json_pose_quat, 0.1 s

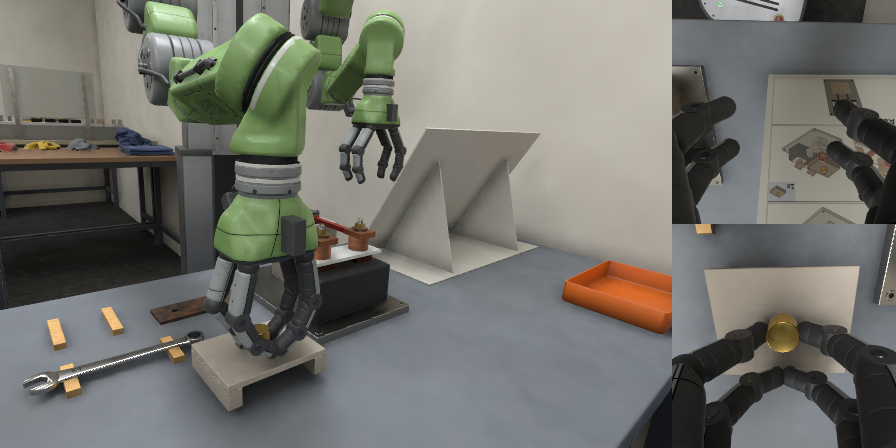R 590 -143 53, 0 0 -100, -21 98 0, 17, tips 19 -17 147, 18 16 147, -18 4 143, -18 -6 143. L 259 179 169, 0 0 -100, -20 98 0, 71, tips 18 44 147, 18 -43 146, -18 -44 147, -18 44 146. Base. Camera 948 -262 271, -86 45 -25, 46 89 5
{"right": {"position": [0.590, -0.143, 0.053], "rotation": [0.000, -0.104, 0.995, 0.001], "gripper": 0.017, "thumb": [0.019, -0.017, 0.147], "index": [0.018, 0.016, 0.147], "middle": [-0.018, 0.004, 0.143], "ring": [-0.018, -0.006, 0.143]}, "left": {"position": [0.259, 0.179, 0.169], "rotation": [0.002, 0.101, -0.995, 0.001], "gripper": 0.071, "thumb": [0.018, 0.044, 0.147], "index": [0.018, -0.043, 0.146], "middle": [-0.018, -0.044, 0.147], "ring": [-0.018, 0.044, 0.146]}, "base": [0.000, 0.000, 0.000]}

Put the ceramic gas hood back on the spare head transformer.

{"right": {"position": [0.576, -0.135, 0.090], "rotation": [0.000, -0.105, 0.995, 0.001], "gripper": 0.002, "thumb": [0.019, 0.005, 0.137], "index": [0.018, -0.014, 0.131], "middle": [-0.018, -0.014, 0.132], "ring": [-0.018, 0.013, 0.133]}, "left": {"gripper": 0.072, "index": [0.018, -0.044, 0.146], "middle": [-0.018, -0.044, 0.146]}}
